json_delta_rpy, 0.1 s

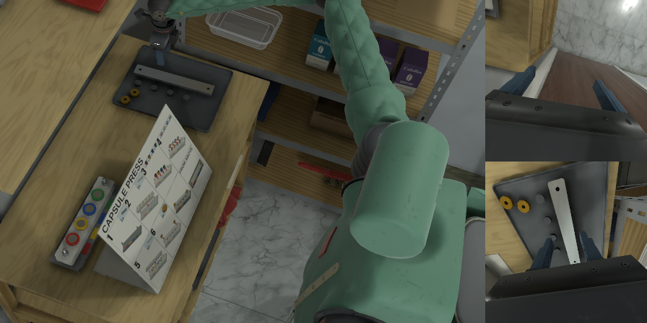R 756 -712 124, -1 0 -100, 1 -100 0, 50. L 888 231 208, 0 0 -100, 0 100 0, 110. Base. Camera 287 568 1635, 7 -54 -84, -96 -27 10

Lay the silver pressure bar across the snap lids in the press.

{"right": {"position": {"x": -7.6, "y": 0.1, "z": -13.9}}, "left": {"position": {"x": -0.4, "y": 0.1, "z": 0.4}}}
